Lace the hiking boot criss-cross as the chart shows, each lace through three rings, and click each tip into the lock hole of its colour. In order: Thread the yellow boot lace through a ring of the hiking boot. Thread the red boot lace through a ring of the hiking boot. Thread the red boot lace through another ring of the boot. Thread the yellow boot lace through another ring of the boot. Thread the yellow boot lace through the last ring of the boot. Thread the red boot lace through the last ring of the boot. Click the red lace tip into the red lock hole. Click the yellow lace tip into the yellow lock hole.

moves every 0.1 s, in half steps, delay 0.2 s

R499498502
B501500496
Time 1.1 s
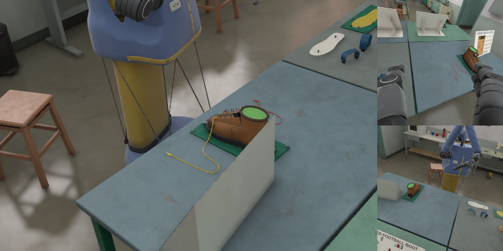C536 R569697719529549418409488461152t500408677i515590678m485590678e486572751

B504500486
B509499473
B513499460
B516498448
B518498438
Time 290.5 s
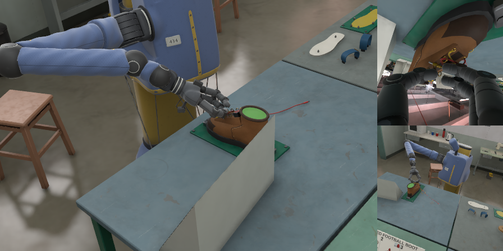C536 R510752606583554490504513599007t500484658i515513660m485513660e332694625

R499492504
R498488507
R496482509
R494476510499498502500
R490472509490488509500e492482510
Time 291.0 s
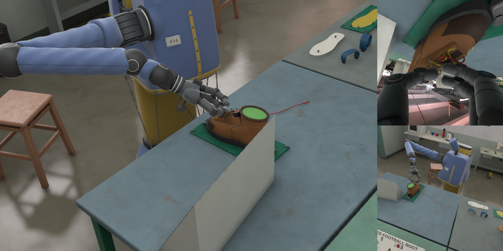C536 R510750607583554490504513599006t500485658i515513660m485514660e331694626

R486472510481476515500e499470511
R487476505470464522500
R488480503463454526500
R491486498463448526500
R491492498467448525500
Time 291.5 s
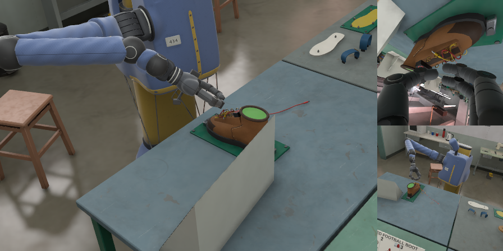C536 R506745608578563496480530594007t500485658i515513660m485514660e332688627

R496494501479466515500
hold
R500498502
Re499494502
hold
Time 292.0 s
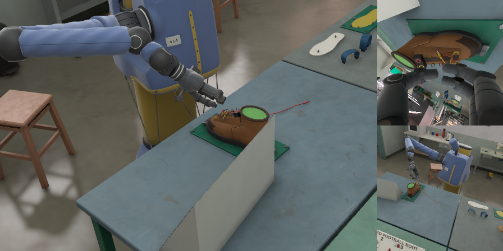C536 R504744607569572505450542576007t500485658i515514660m485514660e338679626

hold
R498500499521524503500
R492502494545548506500
R492504492553558506500
R492504494552558504500e494514499
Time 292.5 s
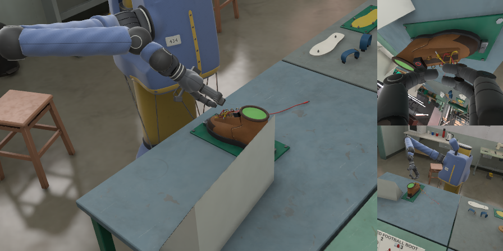C536 R504744607568573505464527589007t500485658i515514660m485514660e339679626

R493502496550558504500e492510502
R493502496551558506500
R492502494553558506500
R492502494552558504500e494512499
R494502493552558504500
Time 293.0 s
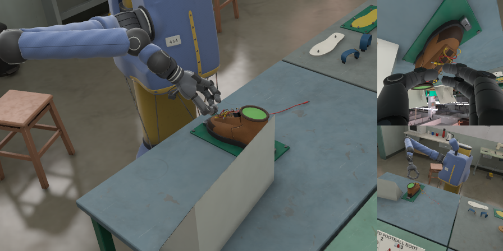C536 R501746604566575504518478596007t500485658i515514660m485514660e338682625

R495502495550558504500
R495504495550558504500
R495502495550558504500e494510499
R495502495550560504500
R495502495550560504500
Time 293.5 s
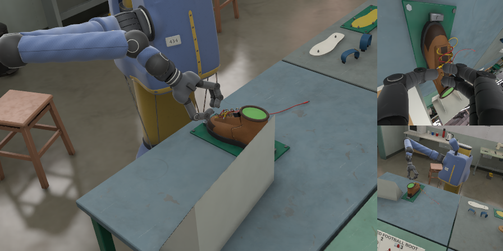C536 R499748602566575504563442552007t500485658i515514660m485514660e337685625

R495504495550558504500
R495504495550558504500e496510499
R495504495550560502500
R495504495550560502500
R495506495550560504500e496510499
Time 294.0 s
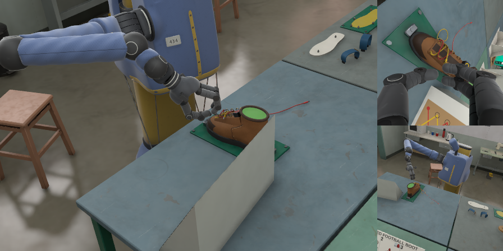C536 R498749600565576504575437480007t500485658i515514660m485514660e337687624

R497504495550560504500
R497502495548560503500
R497504495546556503500
R498502499529534501500
R500500502509512502500
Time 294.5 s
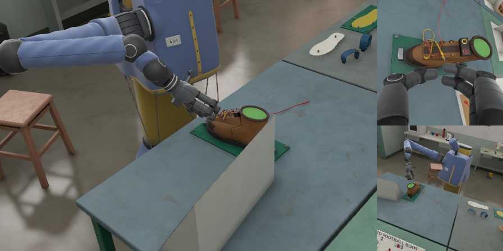C536 R496751598564577504548464420007t500485658i515514660m485514660e337690623

hold
hold
R518502506491498490500e489510505
R535508508485498481500
R533510508487498482500
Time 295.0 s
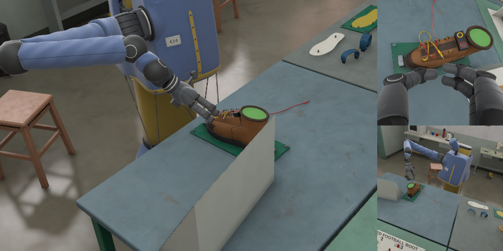C536 R498752598566576502543465417007t500485658i515514660m485514660e336691623

R524508506491498488500
R517506504
R514506505
R511506503
R509506502
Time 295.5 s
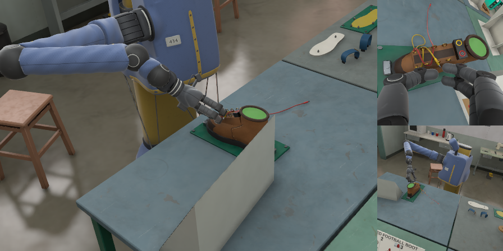C536 R504754599572569498540456420007t500485658i515514660m485514660e336694622

R507504502
hold
hold
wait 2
R502498501
R502500501
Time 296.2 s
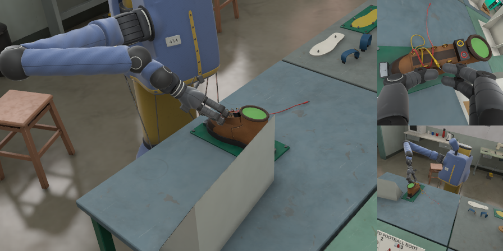C536 R505756599572569498540455420007t500485658i515514660m485514660e337695621

R505500503
R505500503
R503500503
R503500503
R503500503500502500500
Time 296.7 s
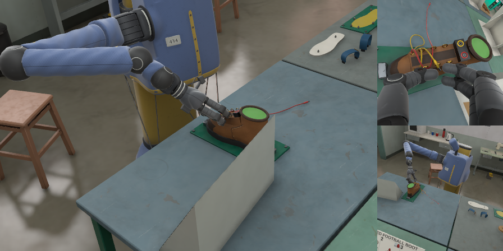C536 R506756598572569498540455420007t500485658i515514660m485514660e338695621

R504500501
R505500503
R505500503
R500498502
hold
hold
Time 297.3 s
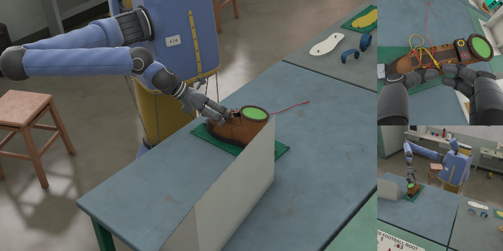C536 R507757598572569497540456420006t500485658i515514660m485514660e338695621

R501496504
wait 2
Rt500505500i500495500m500495500
hold
Ri500495500m500495500
Rt500504500i500495500m500495500
Rt500504500i500495500m500495500
Rt500504500i500495500m500495500
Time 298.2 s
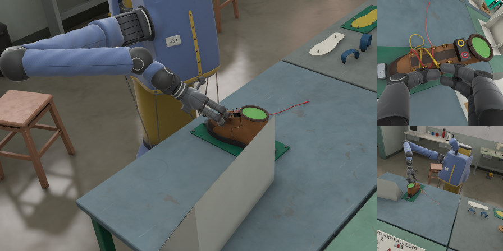C536 R507757598572569497540455420000t500490658i515509660m485509660e338695621

Rt500504500i500500499m500496500
Rt500500499i500498498m500499499
Rt500503498i500495497m500497498
Rt500504497i500493497m500496497
hold
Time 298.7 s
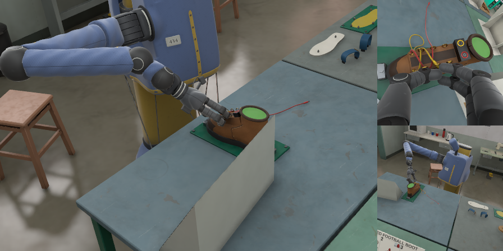C536 R507757598572569497540456420000t500492659i515507661m485506661e338695621

Ri500494497
hold
hold
hold
R500498502
R500500500
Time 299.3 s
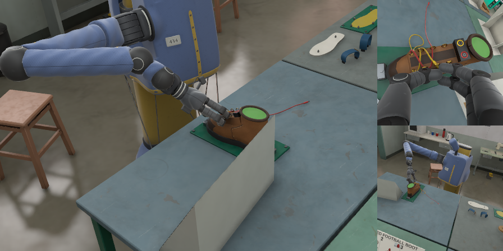C536 R507757598572569497539456420000t500493658i515506661m485505660e338695621

R498500499
R497498497
Rt500503498
Rt500502499i500496499m500497499
hold
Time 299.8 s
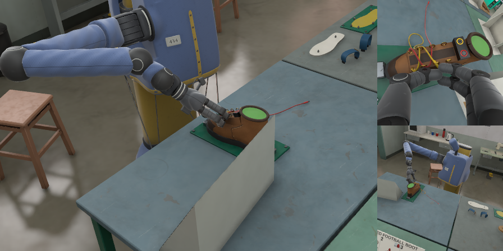C536 R506757597572569497540456420000t500493658i515505660m485505660e338695621

Ri500497498
R500498500
R499500494
R495500489
R492500483502500501500
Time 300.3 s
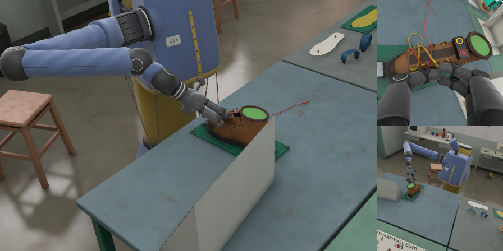C536 R506757597572569497540456420000t500493659i515505661m485505660e338695621

R489502480504502507500
R483504473511506518500
R477506466516508525500
R474508461519510528500e546460485
R470508460518512531500
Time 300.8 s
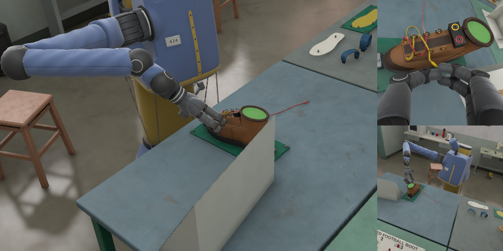C536 R502759589564577501541466415000t500493659i515505660m485505660e342692619

R463506460518512533500
R457508459518510533500
R455506458518510531500
R455508458518510531500e564460484
R455508460520512532500e572458484
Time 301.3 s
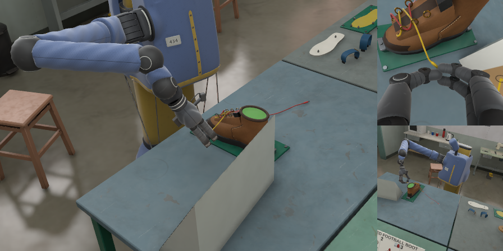C536 R490763578542590511538493408000t500493659i515505660m485505660e356683615

R455508460518510531500e576464483
R454512456513506528500e572470484
R453514450508502523500e568462492
R449518443502498516500e551462500
R445522437496492509500e533482498
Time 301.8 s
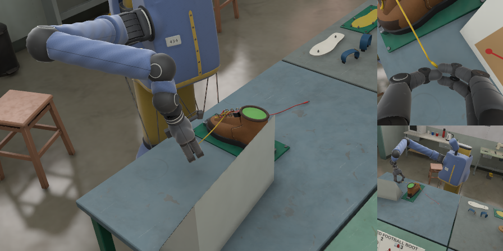C536 R477767565520595522531515406000t500493659i515505660m485505660e373673613

R445524435493490506500e523500492
R447526437493490506500e522506490
R452524440493490506500e521506493
R456520445493490504500e522508490
R467514459493492504500
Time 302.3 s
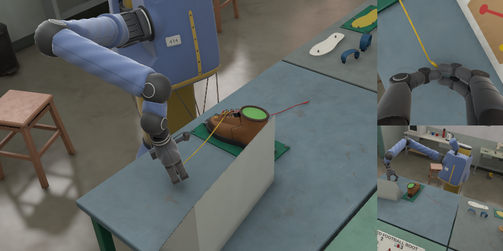C536 R463774547513597521537514408000t500493659i515505660m485505660e379670612

R478512470493490504500
R484508477491488504500
R489506480489484507500
R491504480487484507500e517504494
R493506479489484505500e511510493
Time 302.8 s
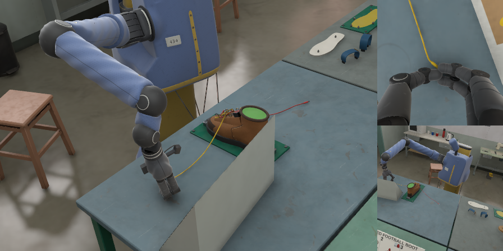C536 R456778538508598516547510412000t500493659i515505660m485505660e383670611

R489506480489484505500
R492504483489486505500
R497500495495492503500
hold
R500496502
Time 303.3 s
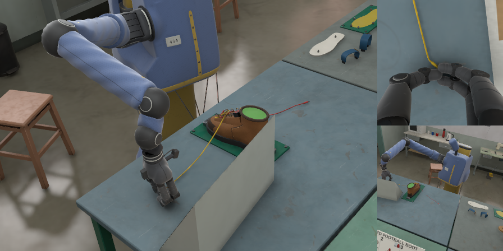C536 R454780533503600508558505419000t500493659i515505660m485505660e384670611

R500496502498500500500
hold
hold
hold
hold
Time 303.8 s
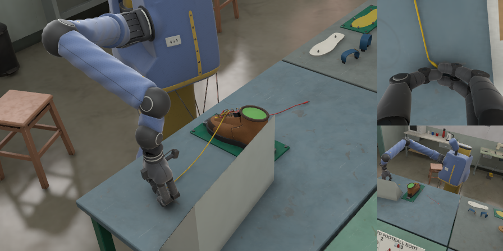C536 R454780533503600508558505419000t500493659i515505660m485505660e384670611

Rt500503498
Rt500501499i500499499m500499499
Rt500497499i500504499m500504499
Rt500493500i500508500m500508500
Rt500492500i500509500m500508500
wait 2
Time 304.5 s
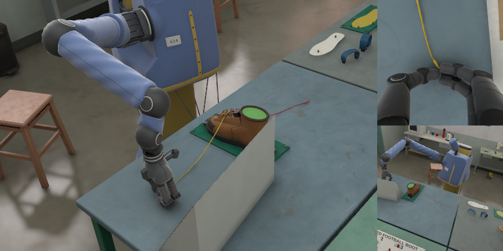C536 R454780533503600508558505419001t500487658i515511660m485511660e384670611

hold
hold
hold
hold
R500484502
R501474504500496500500
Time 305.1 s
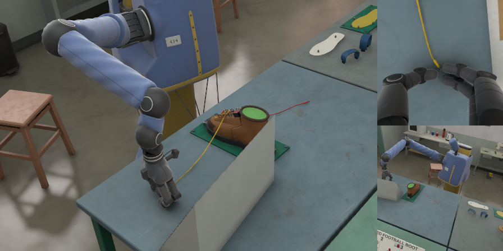C536 R454780533503600508558505419007t500485658i515514660m485514660e384670611

R504468507500474498500
R504470509497448497500
R506470509497432497500e517472510
R504470509497426497500e523466511
R507470511497424497500
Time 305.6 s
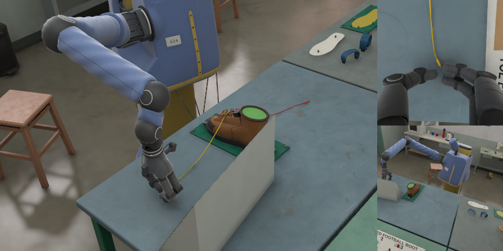C536 R455774534503600507577502437007t500484658i515514660m485514660e385664613

R505472511497422497500e507494502
R507476511497422495500
R507484511499424496500
R507486511497424497500e510496500
R507488511497424497500e503502497
